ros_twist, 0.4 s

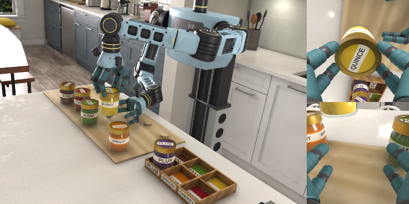R 507 95 58, 96 25 -16, 25 -97 0, 79, tips 19 -48 131, 19 47 131, -19 48 131, -19 -48 131. L 579 146 196, 1 0 -100, -98 -18 -1, 50, tips 19 33 131, 19 -33 131, -19 -35 131, -19 36 131. Base. Camera 1081 1021 576, -58 -72 -38, -80 59 9

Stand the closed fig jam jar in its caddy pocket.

right_twist: {linear: {x: 0.004, y: -0.203, z: -0.001}, angular: {x: 0.01, y: 0.00, z: 0.15}}
right_gripper: {position: 0.079}
right_thumb: {thumb_x: 0.000, thumb_y: 0.000, thumb_z: 0.000}
right_index: {index_x: 0.000, index_y: 0.000, index_z: 0.000}
right_middle: {middle_x: 0.000, middle_y: 0.000, middle_z: 0.000}
right_ring: {ring_x: 0.000, ring_y: 0.000, ring_z: 0.000}
left_twist: {linear: {x: -0.084, y: 0.251, z: 0.001}, angular: {x: 0.01, y: -0.02, z: 0.86}}
left_gripper: {position: 0.035}
left_thumb: {thumb_x: 0.000, thumb_y: 0.000, thumb_z: 0.000}
left_index: {index_x: 0.000, index_y: 0.000, index_z: 0.000}
left_middle: {middle_x: 0.000, middle_y: 0.000, middle_z: 0.000}
left_ring: {ring_x: 0.000, ring_y: 0.000, ring_z: 0.000}
cmd_vel: {linear: {x: 0.000, y: 0.000}, angular: {z: 0.000}}
